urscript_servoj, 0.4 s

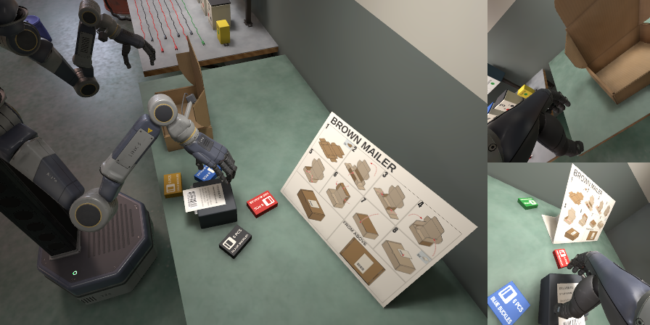R joints 43 56 -48 91 19 -100 44, 570 -333 135, 0 0 -100, 83 -55 0, 73, tips 15 3 124, 21 91 125, 4 91 126, -12 92 122, -28 93 108. L joints 41 32 -26 127 24 -115 4, 418 265 142, 0 0 -100, -100 0 0, 73, tips 15 -3 124, 21 -91 125, 4 -91 125, -13 -91 121, -27 -92 108. Torso joints 500. Base. Camera 483 -892 838, 19 61 -77, 95 -30 0
servoj([0.7468, 0.9860, -0.8448, 1.5890, 0.3259, -1.7425, 0.7603]) # right
rq_move(62) # right
set_thumb([0.015, 0.003, 0.124]) # right
set_index([0.021, 0.091, 0.125]) # right
set_middle([0.004, 0.091, 0.126]) # right
set_ring([-0.012, 0.092, 0.122]) # right
set_little([-0.028, 0.093, 0.108]) # right
servoj([0.7095, 0.5504, -0.4526, 2.2127, 0.4186, -2.0151, 0.0776]) # left
rq_move(61) # left
set_thumb([0.015, -0.003, 0.124]) # left
set_index([0.021, -0.091, 0.125]) # left
set_middle([0.004, -0.091, 0.125]) # left
set_ring([-0.013, -0.091, 0.121]) # left
set_little([-0.027, -0.092, 0.108]) # left
set_torso([0.500])
set_base([0.000, 0.000, 0.0000])

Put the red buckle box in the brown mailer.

servoj([0.5387, 1.1594, -0.8026, 1.1115, 0.2138, -1.6523, 0.9953]) # right
rq_move(60) # right
set_index([0.021, 0.090, 0.125]) # right
set_ring([-0.013, 0.091, 0.122]) # right
set_little([-0.027, 0.093, 0.108]) # right
servoj([0.7097, 0.5508, -0.4521, 2.2133, 0.4196, -2.0163, 0.0778]) # left
rq_move(60) # left
set_middle([0.004, -0.090, 0.125]) # left
set_ring([-0.012, -0.091, 0.121]) # left
set_base([0.000, 0.000, -0.0001])
